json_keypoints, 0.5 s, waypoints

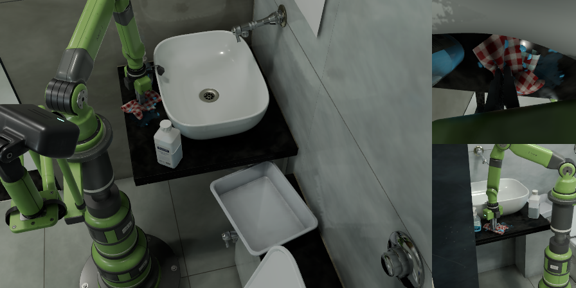R 177 331 704, -2 1 -100, 37 -93 -2, 4. Camera 173 -875 1847, 14 63 -76, 97 -23 -1
{"arm": {"points": [178.8, 329.2, 824.1, 172.1, 341.8, 704.3, 180.9, 319.8, 703.9]}}

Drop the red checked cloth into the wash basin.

{"arm": {"points": [180.8, 329.0, 822.1, 173.6, 342.2, 702.3, 183.2, 318.1, 701.9]}}
